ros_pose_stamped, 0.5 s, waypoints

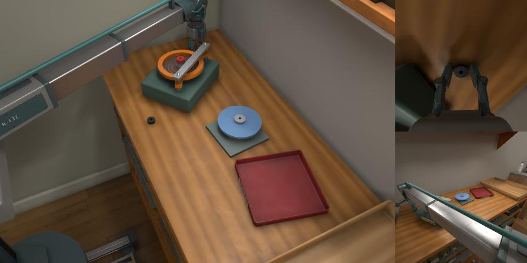R 960 375 18, 0 0 -100, 95 32 0, 41. Base. Camera 419 -774 916, 28 60 -75, 90 -44 -1
pose: {position: {x: 0.9605, y: 0.3748, z: 0.0176}, orientation: {x: -0.582, y: -0.813, z: 0.001, w: 0.001}}
gripper: {position: 0.0412}
base: {forward: 0.0000, left: 0.0000, turn_left: 0.000}

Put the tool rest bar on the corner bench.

pose: {position: {x: 0.9484, y: 0.3521, z: 0.1099}, orientation: {x: -0.653, y: -0.757, z: 0.000, w: 0.001}}
gripper: {position: 0.0442}
base: {forward: -0.0001, left: 0.0000, turn_left: 0.000}
